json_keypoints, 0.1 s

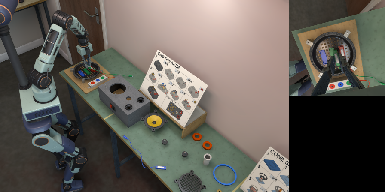R 364 331 79, 1 0 -100, 94 34 1, 16. Base. Camera 124 -1408 1532, 26 64 -72, 93 -37 1
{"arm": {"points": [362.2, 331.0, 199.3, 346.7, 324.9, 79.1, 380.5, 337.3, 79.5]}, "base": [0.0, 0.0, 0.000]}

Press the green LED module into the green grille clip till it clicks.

{"arm": {"points": [348.6, 326.5, 183.3, 338.3, 322.4, 63.4, 357.5, 328.9, 63.2]}}
